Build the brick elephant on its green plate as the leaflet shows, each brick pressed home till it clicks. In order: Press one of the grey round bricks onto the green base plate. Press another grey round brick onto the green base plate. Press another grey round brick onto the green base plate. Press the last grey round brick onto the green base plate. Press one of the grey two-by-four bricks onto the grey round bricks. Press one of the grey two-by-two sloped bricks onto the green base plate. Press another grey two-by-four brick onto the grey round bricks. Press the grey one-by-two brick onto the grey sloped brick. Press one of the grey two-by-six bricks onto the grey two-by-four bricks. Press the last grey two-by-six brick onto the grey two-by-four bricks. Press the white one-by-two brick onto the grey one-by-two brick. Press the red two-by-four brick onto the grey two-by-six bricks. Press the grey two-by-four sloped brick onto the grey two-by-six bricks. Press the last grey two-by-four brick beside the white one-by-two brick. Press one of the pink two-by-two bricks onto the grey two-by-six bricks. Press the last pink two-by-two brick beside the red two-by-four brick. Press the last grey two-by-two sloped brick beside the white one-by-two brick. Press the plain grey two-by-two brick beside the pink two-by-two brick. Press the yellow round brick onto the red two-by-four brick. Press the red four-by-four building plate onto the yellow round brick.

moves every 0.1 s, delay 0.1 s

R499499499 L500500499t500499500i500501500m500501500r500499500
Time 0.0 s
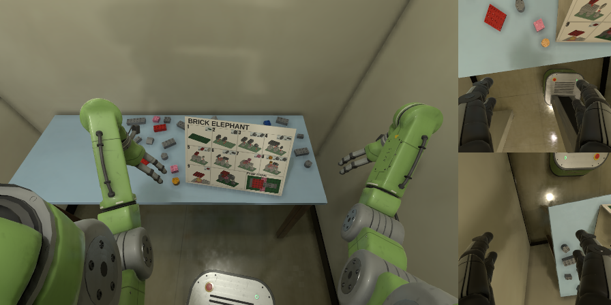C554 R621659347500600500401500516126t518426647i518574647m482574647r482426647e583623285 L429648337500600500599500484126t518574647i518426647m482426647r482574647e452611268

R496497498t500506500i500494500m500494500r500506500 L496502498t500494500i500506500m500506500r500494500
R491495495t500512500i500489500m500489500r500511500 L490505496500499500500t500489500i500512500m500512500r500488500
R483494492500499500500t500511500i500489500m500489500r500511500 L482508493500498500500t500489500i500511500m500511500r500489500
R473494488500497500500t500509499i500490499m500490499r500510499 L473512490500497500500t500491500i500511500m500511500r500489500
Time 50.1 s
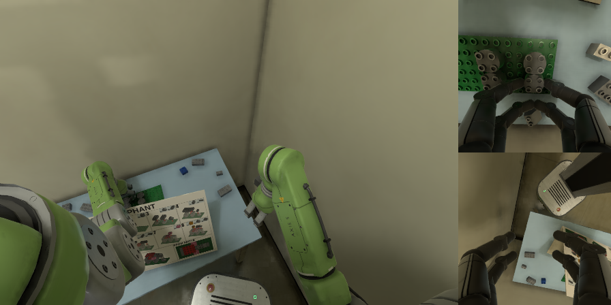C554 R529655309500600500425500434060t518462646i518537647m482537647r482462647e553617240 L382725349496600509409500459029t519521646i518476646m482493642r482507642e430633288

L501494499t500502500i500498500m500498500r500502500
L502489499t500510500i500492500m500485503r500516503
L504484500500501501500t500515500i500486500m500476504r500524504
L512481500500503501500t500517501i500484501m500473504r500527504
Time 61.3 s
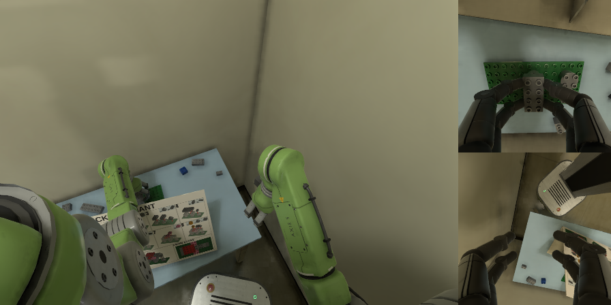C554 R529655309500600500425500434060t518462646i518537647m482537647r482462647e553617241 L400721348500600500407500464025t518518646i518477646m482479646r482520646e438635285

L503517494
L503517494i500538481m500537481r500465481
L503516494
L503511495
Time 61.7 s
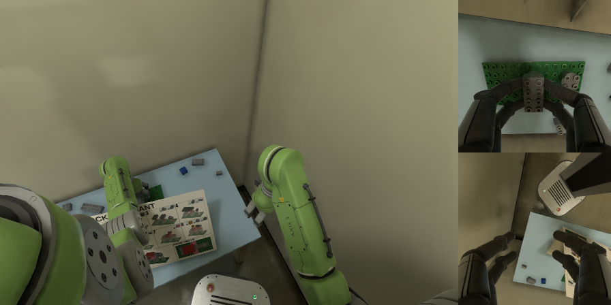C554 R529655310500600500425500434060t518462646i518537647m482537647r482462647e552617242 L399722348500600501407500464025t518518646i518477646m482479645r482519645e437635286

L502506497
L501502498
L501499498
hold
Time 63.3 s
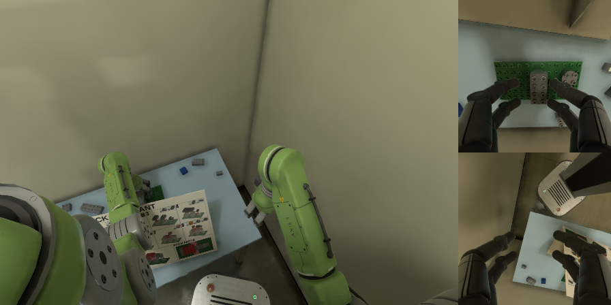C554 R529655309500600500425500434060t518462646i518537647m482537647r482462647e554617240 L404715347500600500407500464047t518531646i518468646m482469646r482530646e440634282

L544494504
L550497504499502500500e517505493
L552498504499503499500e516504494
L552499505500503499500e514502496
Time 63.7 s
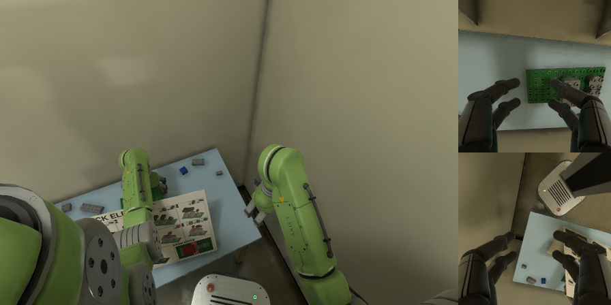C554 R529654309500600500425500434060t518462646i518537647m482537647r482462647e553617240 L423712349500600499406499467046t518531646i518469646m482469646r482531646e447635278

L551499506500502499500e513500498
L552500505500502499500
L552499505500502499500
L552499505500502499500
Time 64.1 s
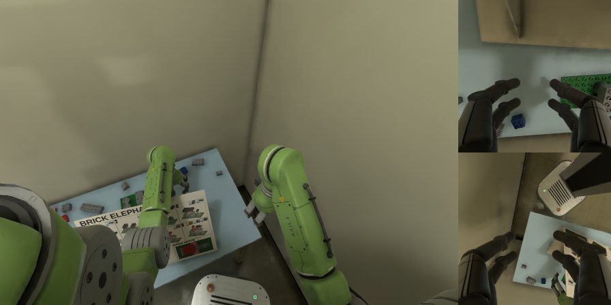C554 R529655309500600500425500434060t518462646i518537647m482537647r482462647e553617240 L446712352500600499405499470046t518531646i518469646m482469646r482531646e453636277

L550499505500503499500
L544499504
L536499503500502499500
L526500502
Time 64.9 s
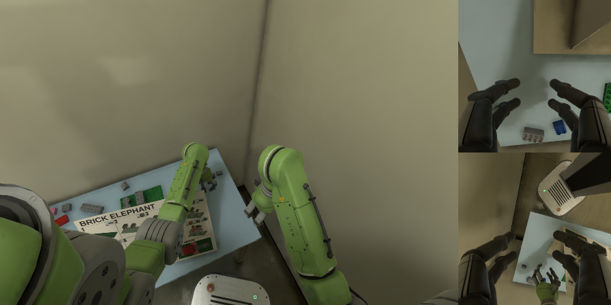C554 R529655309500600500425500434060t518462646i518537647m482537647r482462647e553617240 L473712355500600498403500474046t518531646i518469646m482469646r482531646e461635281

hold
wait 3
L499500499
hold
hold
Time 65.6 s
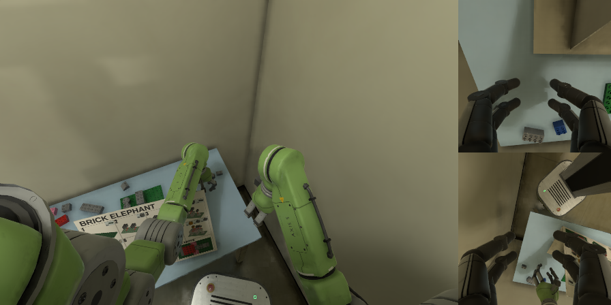C554 R529655309500600500425500434060t518462646i518537647m482537647r482462647e553617240 L472712355501600499403500474046t518531646i518469646m482469646r482531646e461635281

hold
B500503504
B499514514
B497527528
B496539540
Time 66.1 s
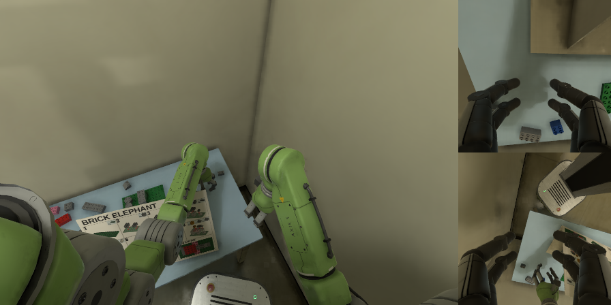C554 R528655309499600500425499434060t518462646i518537647m482537647r482462647e551617240 L471712355500600499403500474046t518531646i518469646m482469646r482531646e458635282

B495547548
B494551551
B494549549
B495542543
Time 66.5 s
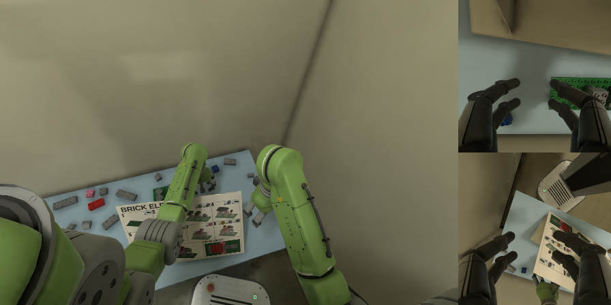C554 R528655309500600500425500434060t518462646i518537647m482537647r482462647e553617240 L472713355501600498403500474046t518531646i518469646m482469646r482531646e460635280

B497530532
B498516518
B503506510
B513507517
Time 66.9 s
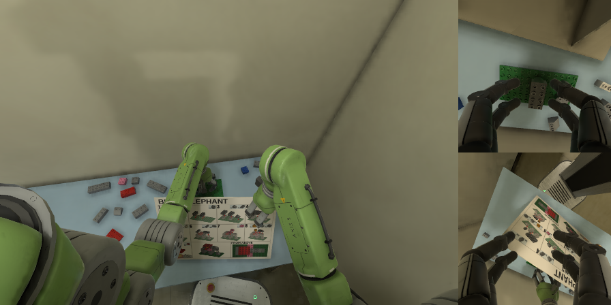C554 R531654309501600500425500434060t518462646i518537647m482537647r482462647e557617240 L475712355501600499403501474046t518531646i518469646m482469646r482531646e464635281

B526514533
B537522548
B543526557
B543527558
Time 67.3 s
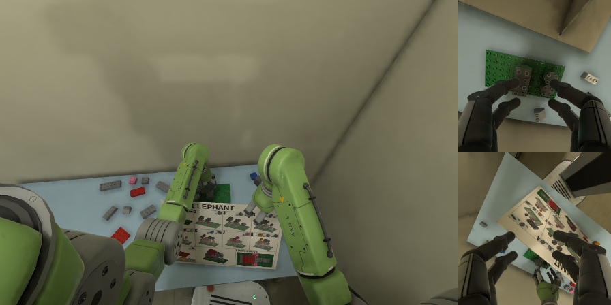C554 R528654311499600501425500434060t518462646i518537647m482537647r482462647e549617244 L471711357500600499403500474046t518531646i518469646m482469646r482531646e457635285

B537524551
B528518538
B514509520
hold
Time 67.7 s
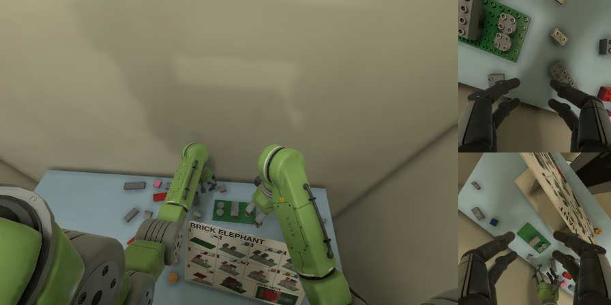C555 R530655307501600499425500434060t518462646i518537647m482537647r482462647e555616235 L474713353501600498403501474046t518531646i518469646m482469646r482531646e463634276

hold
hold
hold
hold
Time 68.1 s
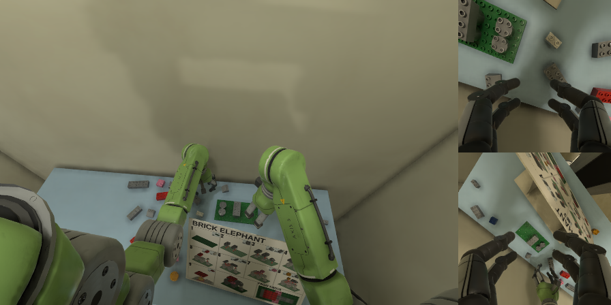C554 R529654309500600500425500434060t518462646i518537647m482537647r482462647e552617242 L472711356500600499403500474046t518531646i518469646m482469646r482531646e460635283

hold
hold
hold
hold
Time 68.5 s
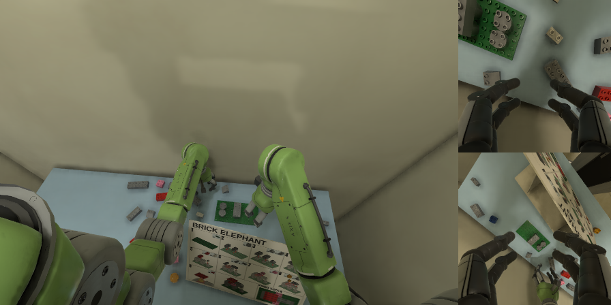C554 R529655308500600499425500434060t518462646i518537647m482537647r482462647e554617239 L473713355501600498403500474046t518531646i518469646m482469646r482531646e461635280

L502498498
L506499500
L513500502
L522500502
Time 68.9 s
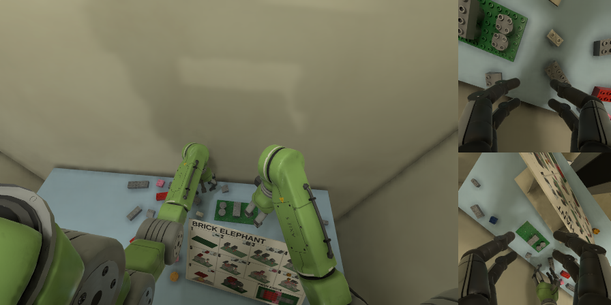C554 R529654309500600500425500434060t518462646i518537647m482537647r482462647e553617241 L473712356501600499403500474046t518531646i518469646m482469646r482531646e461635282

L530500502500501500500
L537501501500502500500
L540502501500502500500
L534507501
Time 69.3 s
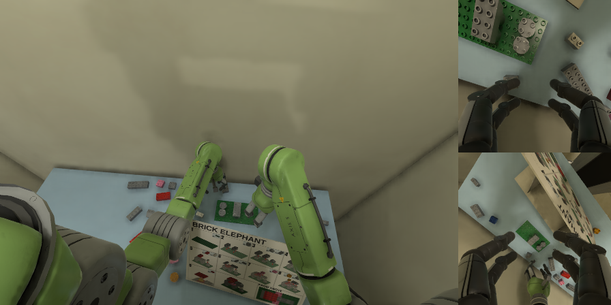C554 R529655309500600500425500434060t518462646i518537647m482537647r482462647e553617240 L486713356500600498403500476046t518531646i518469646m482469646r482531646e466633285

L525512501500501500500
L514514500500501499500
L506513500
hold
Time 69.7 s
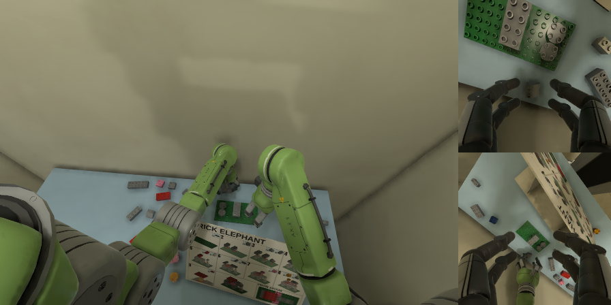C554 R529655309500600500425500434060t518462646i518537647m482537647r482462647e553617240 L497717357500600498403499477046t518531646i518469646m482469646r482531646e470632290

L500501499
hold
hold
L499504500
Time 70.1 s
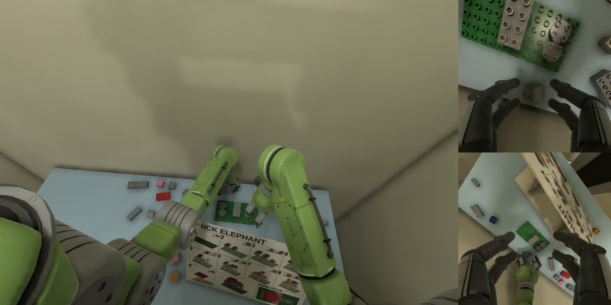C554 R529655309500600500425500434060t518462646i518537647m482537647r482462647e553617240 L498719357500600498403500477046t518531646i518469646m482469646r482531646e471632290

L499510500
L499514499501501500500
L499515499
L500513499
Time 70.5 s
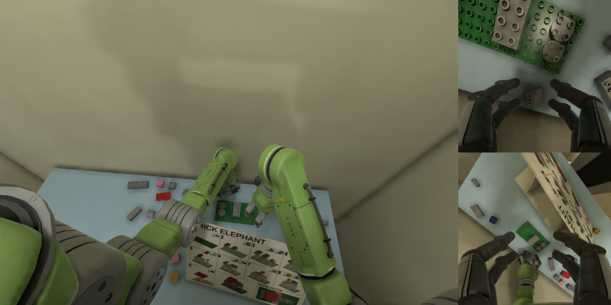C554 R529655309500600500425500434060t518462646i518537647m482537647r482462647e553617240 L498723358500600498402500478046t518531646i518469646m482469646r482531646e471632292

L500509499500500500500
L500505499
L500503499
hold
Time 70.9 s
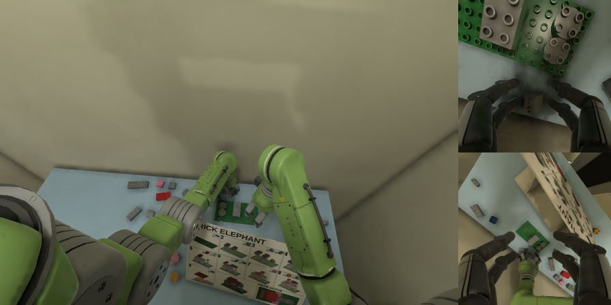C554 R529655309500600500425500434060t518462646i518537647m482537647r482462647e553617240 L498728357500600498402500478046t518531646i518469646m482469646r482531646e472632294

hold
hold
Lt500495500i500505500m500505500r500495500
Lt500489500i500511500m500511500r500490500
Lt500498500i500503500m500503500r500497500
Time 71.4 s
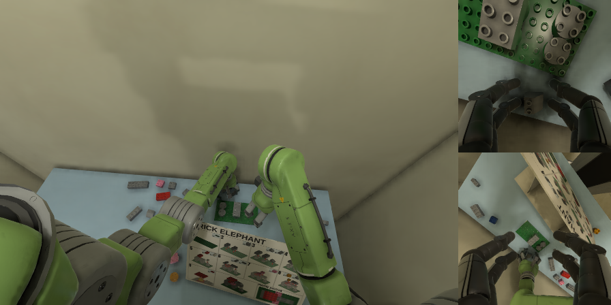C554 R529655309500600500425500434060t518462646i518537647m482537647r482462647e553617240 L498729357500600498402500478041t518528646i518472646m482471646r482529646e472632294

Lt500495499i500509498m500509498r500491499
Lt500496500i500503500m500503500r500498500
Lt500496501i500503501m500503501r500497501
Lt500501500i500500501m500501500r500499500
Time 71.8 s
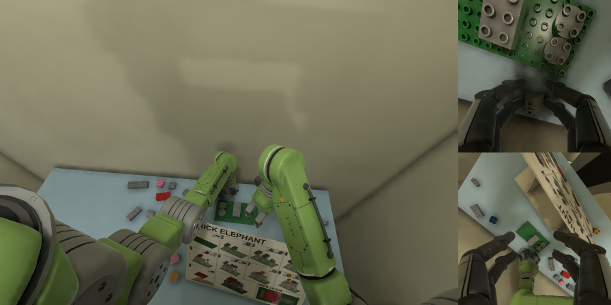C554 R529655309500600500425500434060t518462646i518537647m482537647r482462647e553617240 L498729357500600498402500478026t518521646i518479646m482478646r482523646e472632294

Lt500498498i500505498m500506498r500493498
Lt500496498i500508497m500509497r500491497
Lt500494498i500509497m500510497r500490497
Li500505499
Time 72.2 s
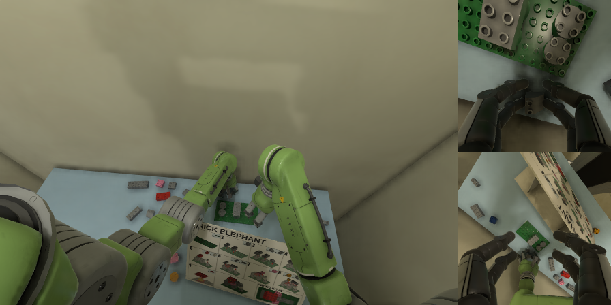C554 R529655309500600500425500434060t518462646i518537647m482537647r482462647e553617240 L498728358500600498402500478018t518518645i518485644m482479646r482521646e472632294

Lt500498500
hold
L498500499500499500500
L495499500500498500500t500505502i500492503m500501501r500499501
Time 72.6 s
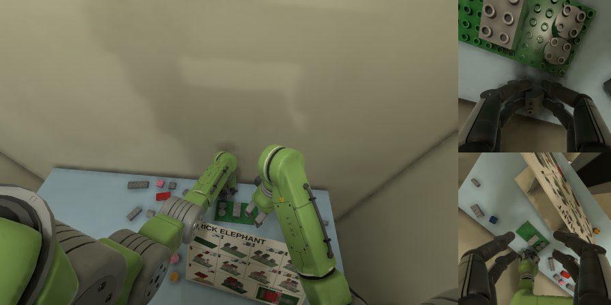C554 R529655309500600500425500434060t518462646i518537647m482537647r482462647e553617240 L498728358500600498402500478012t518515644i518488644m482479646r482521646e472632294

L491499500500496500500
L487500500500494500500
L483500499500493500500
L481500497500492500500m500503500r500498500
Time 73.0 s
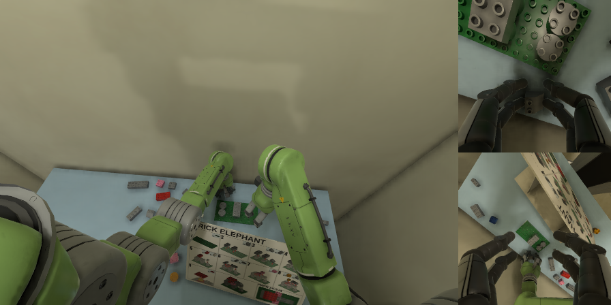C554 R529655309500600500425500434060t518462646i518537647m482537647r482462647e553617240 L493728358500600499404500471023t518520646i518481647m482478647r482521647e470633293

L481500495500491500500m500504500
L482500494500492500500m500504499r500497500
L485500494500494500500m500505499
L489501495500496500500
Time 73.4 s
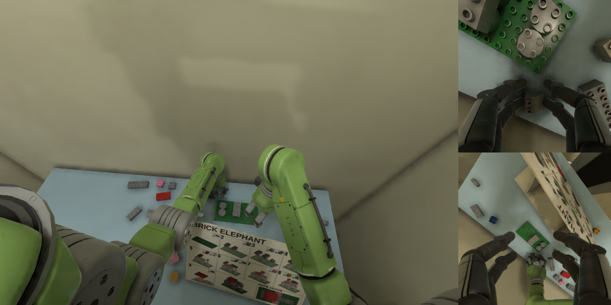C554 R529655309500600500425500434060t518462646i518537647m482537647r482462647e553617240 L486728356501600499408500460024t518520646i518481647m482478648r482521647e466634289

L493501496500497500500
Lm500505498
Lm500506498
Lr500497499
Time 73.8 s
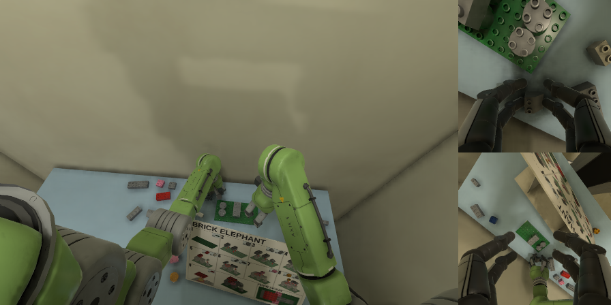C554 R529655309500600500425500434060t518462646i518537647m482537647r482462647e553617240 L483728355501600499410500457024t518520646i518481647m482478647r482521647e465635287

Lm500506498
Lt500506500i500494500m500500498r500503499
Lt500510500i500490500m500495498r500509500
L500500499t500508500i500491500m500494499r500510500
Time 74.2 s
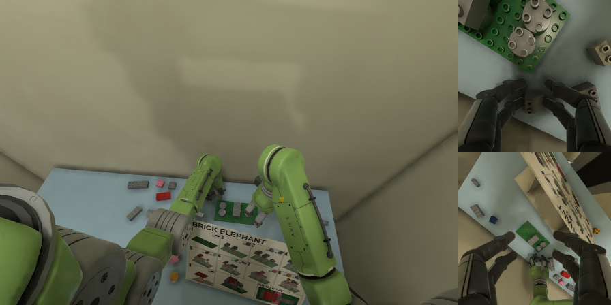C554 R529655309500600500425500434060t518462646i518537647m482537647r482462647e553617240 L483728355501600499410500457030t518524646i518478647m482478646r482522646e465635287

Lm500493500
Lm500496501
Lm500497501r500501500
L500497499r500499500
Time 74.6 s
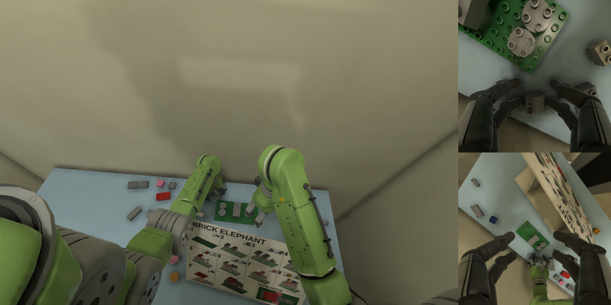C554 R529655309500600500425500434060t518462646i518537647m482537647r482462647e553617240 L483729355501600498410500457043t518530646i518470647m482471646r482531647e465635287

L500496499
L500492499
L500487499
L500487500500496500500
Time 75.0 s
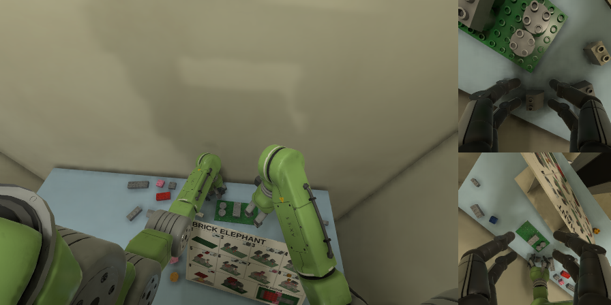C554 R529655309500600500425500434060t518462646i518537647m482537647r482462647e553617240 L483726355501600499410500457044t518530646i518470647m482470646r482530647e465635286

L499491500500491501500
L499495499500487501500
L500497499500485501500
L500497500499484501500
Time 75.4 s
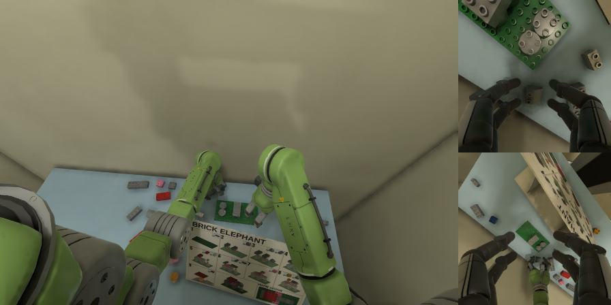C554 R529655309500600500425500434060t518462646i518537647m482537647r482462647e553617240 L483723355500600499417500444044t518530646i518470647m482470646r482530647e464635285

L500497499499483501500
L500496500500482502500
L499496499500481502500
L499496499500481501500
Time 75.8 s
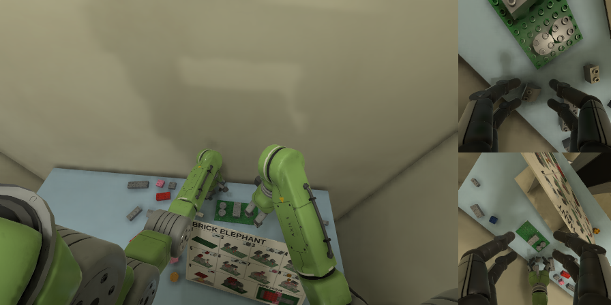C554 R529655309500600500425500434060t518462646i518537647m482537647r482462647e553617240 L483721355498600498435497424044t518530646i518470647m482470646r482530647e465634286

L499497499500482501500
L499497500501482502500
L500497500501481502500
L500497499500481501500
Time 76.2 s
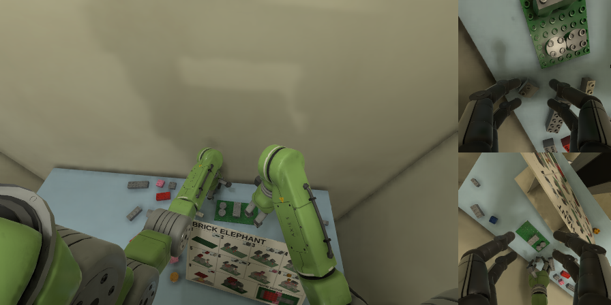C554 R529655309500600500425500434060t518462646i518537647m482537647r482462647e553617240 L482720355497600498459497409044t518530646i518470647m482470646r482530647e465633286

L499497499500482501500
L499497500501482502500
L499497500501482502500
L499497499501482501500
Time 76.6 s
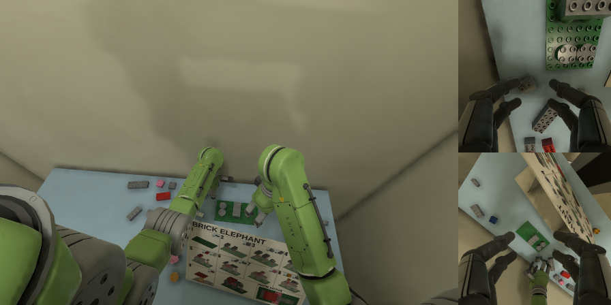C554 R529655309500600500425500434060t518462646i518537647m482537647r482462647e553617240 L482719356495600497487497401044t518530646i518470647m482470646r482530647e465632287

L498497499501482501500
L498497500501482502500
L498498501501481502500
L498499501501482502500e500500502
